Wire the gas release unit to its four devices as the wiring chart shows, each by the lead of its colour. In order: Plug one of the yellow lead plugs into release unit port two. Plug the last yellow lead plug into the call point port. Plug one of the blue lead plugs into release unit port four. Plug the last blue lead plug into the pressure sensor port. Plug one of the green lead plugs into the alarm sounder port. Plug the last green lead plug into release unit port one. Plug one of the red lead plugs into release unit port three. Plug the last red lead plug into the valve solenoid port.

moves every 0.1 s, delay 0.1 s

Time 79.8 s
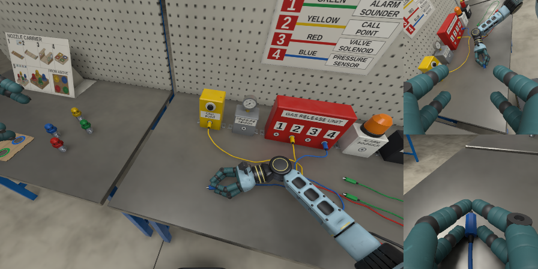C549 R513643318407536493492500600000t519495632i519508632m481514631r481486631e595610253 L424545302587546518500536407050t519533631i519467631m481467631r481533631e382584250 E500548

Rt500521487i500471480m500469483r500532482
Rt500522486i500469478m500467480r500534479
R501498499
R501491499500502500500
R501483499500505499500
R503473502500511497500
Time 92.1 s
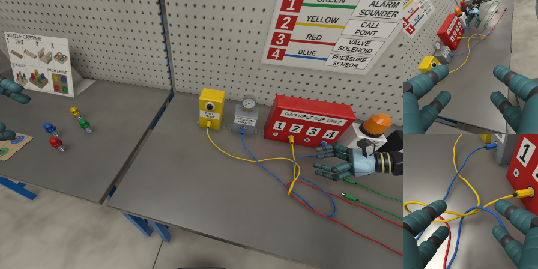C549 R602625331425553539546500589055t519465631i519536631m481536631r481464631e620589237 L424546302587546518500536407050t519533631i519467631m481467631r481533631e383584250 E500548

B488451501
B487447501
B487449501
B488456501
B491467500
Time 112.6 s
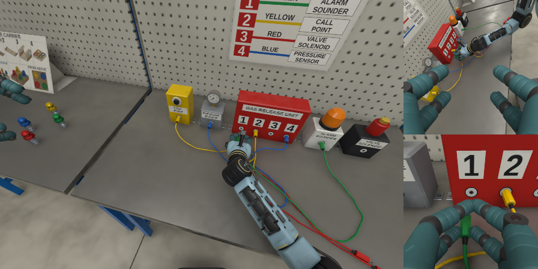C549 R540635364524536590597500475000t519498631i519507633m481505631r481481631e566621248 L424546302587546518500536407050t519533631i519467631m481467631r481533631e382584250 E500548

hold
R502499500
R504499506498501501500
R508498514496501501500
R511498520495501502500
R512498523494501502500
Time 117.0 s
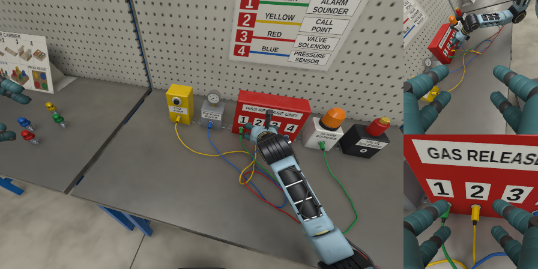C549 R559619359510558581599499489050t519467631i519533631m481534631r481466631e582616250 L424546302587546518500536407050t519533631i519467631m481467631r481533631e382584250 E500548

R554475456485485501500
R555476456488485500500
R555476456490485500500
R555476456492485500500
R554475455494485500500
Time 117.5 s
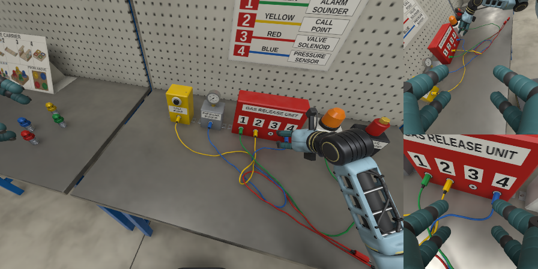C549 R580610342494571570600499509050t519467631i519533631m481534631r481466631e600609239 L424546302587546518500536407050t519533631i519467631m481467631r481533631e382584250 E500548

R554476455495485499500
R553476456497485499500
R548479460498486499500
R542482465499488500500
R533486473499491500500
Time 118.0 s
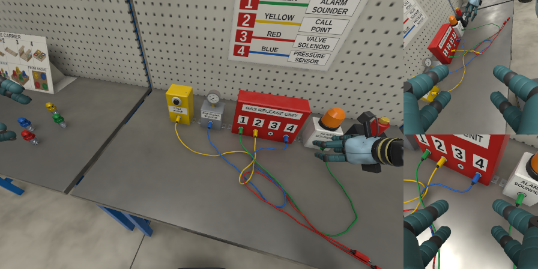C548 R599602326481573565596500529050t519467631i519533631m481534631r481466631e605604227 L424546302587546518500536407050t519533631i519467631m481467631r481533631e382584250 E500548

R524490480499494500500
R515494488
hold
hold
hold
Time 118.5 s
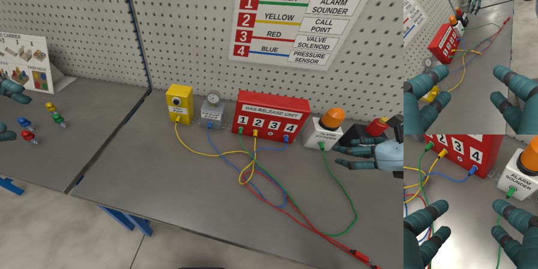C548 R604599321477574564594500534050t519467631i519533631m481534631r481466631e606604225 L424546302587546518500536407050t519533631i519467631m481467631r481533631e382584250 E500548

hold
B500500499
B500496492
B500489480
B500482465
B500476451
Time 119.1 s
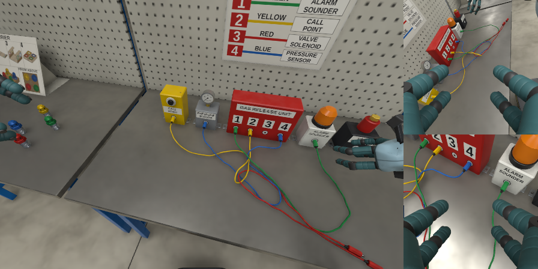C548 R605599321478574563594499533050t519467631i519533631m481534631r481466631e608603225 L424546302587546518500536407050t519533631i519467631m481467631r481533631e383584250 E500548

B499470441
B499466433
B499463428
B499463427
B498464429
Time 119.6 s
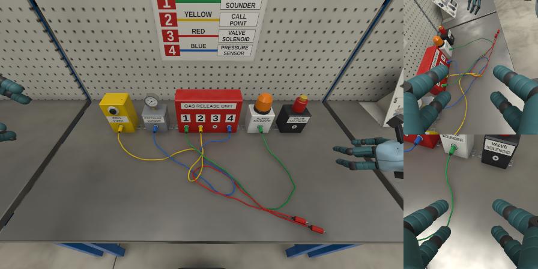C549 R605599321478574563594500534050t519467631i519533631m481534631r481466631e606603225 L424546302587546518500536407050t519533631i519467631m481467631r481533631e382584250 E500548

B498467434
B499471442
B500476453
B500483466
B500491481
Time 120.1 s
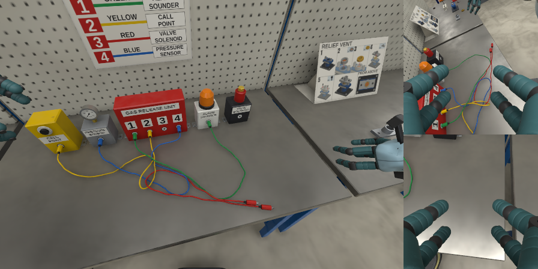C548 R604600321477574563594500534050t519467631i519533631m481534631r481466631e604603227 L424545302587547518500536407050t519533631i519467631m481467631r481533631e379584249 E500548

hold
hold
hold
hold
hold
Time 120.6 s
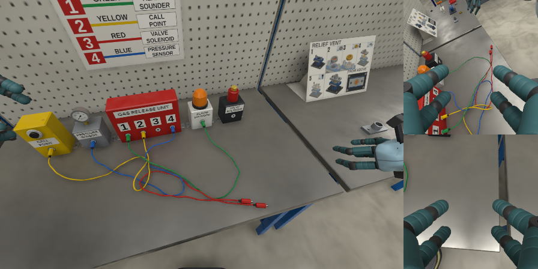C548 R605599321478574563594500534050t519467631i519533631m481534631r481466631e607603225 L424546302587546518500536407050t519533631i519467631m481467631r481533631e382584250 E500548

hold
L502499499499500499500
L507499501497501494500
L515499505493503488500
L526497509488505480500e508512504
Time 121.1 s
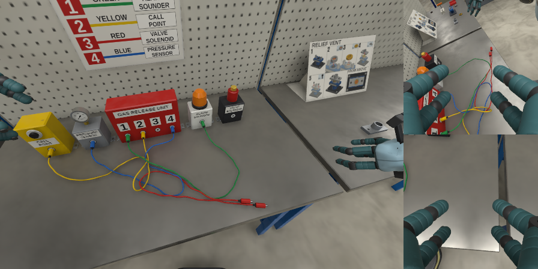C548 R605599321478574563594500534050t519467631i519533631m481534631r481466631e606603225 L426545303589542516501533406050t519533631i519467631m481467631r481533631e382585251 E500548

L536494513481507471500e511517505
L543491516474508463500e515523505
L547487521464510455500e520528506
L548485528454512448500e526533506
L547485538442514442500e532537506
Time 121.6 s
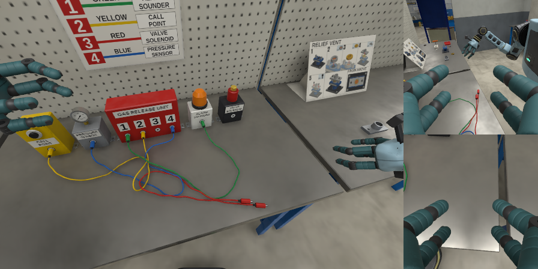C549 R605599321478574563594500533050t519467631i519533631m481534631r481466631e606603225 L442541309600497497497496400050t519534631i519467631m481467631r481533631e388593253 E500548

L546492551430517439500e538540504
L547506565417522438500e543541501
L555530577405528440500e549541499
L573561582395534443500e554540495
L601596574386541447500e558538492
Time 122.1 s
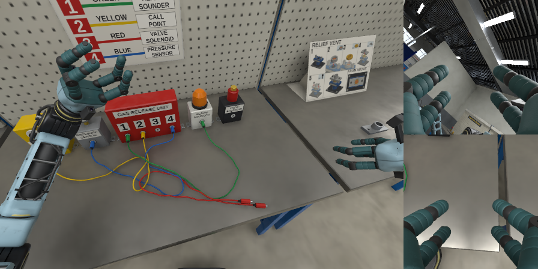C549 R605599321478574563594500533050t519467631i519533631m481534631r481466631e606603225 L462543335566428519438433460050t519534631i519467631m481467631r481533631e405608255 E500548

L629623554378550452500
L640632530376557453500
L630623509379557454500
L608606495385550454500
L587590485391540457500e525501516
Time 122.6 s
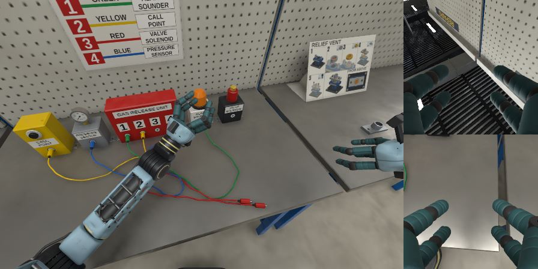C549 R604599321478574563594500533050t519467631i519533631m481534631r481466631e605603225 L508589352564469571435528571050t519534631i519467631m481467631r481533631e424617255 E500548

L572578475395531461500e520498519
L562568466399524467500e517496521
L555559456402518474500e516494521
L549551447406514481500e516493520
L541542441411510488500e515493520
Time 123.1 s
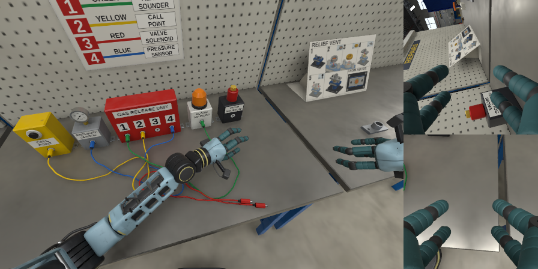C549 R604599321478574563594500533050t519467631i519533631m481534631r481466631e605603225 L535617339585523548483597483050t519534631i519467631m481466631r481533631e432616261 E500548

L533535438418508494500e513493519
L525527438426506500500e512493517
L518520442434504504500e512493516
L512515447443503507500e511493514
L508510454452502508500e510494512
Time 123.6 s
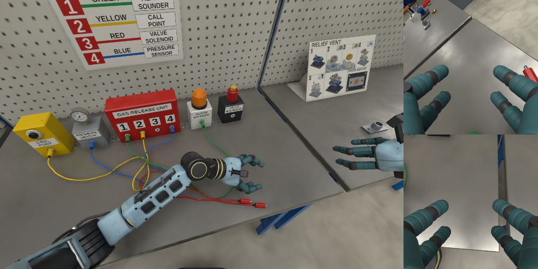C549 R604599321478574563594500533050t519467631i519533631m481534631r481466631e605603225 L545629317588546508483547413050t519534631i519467631m481466631r481534631e435614266 E500548

L504506462462502508500e508495510
L502504471471502508500
L500502480481502506500
hold
L499500494
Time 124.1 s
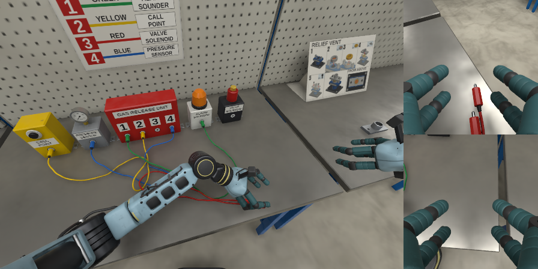C549 R604599321477574563594500534050t519467631i519533631m481534631r481466631e605603225 L547631304583553483479503402050t519534631i519467631m481466631r481533631e438613269 E500548

L499499497498500500500
L499499498499500500500
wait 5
L498499499
hold
hold
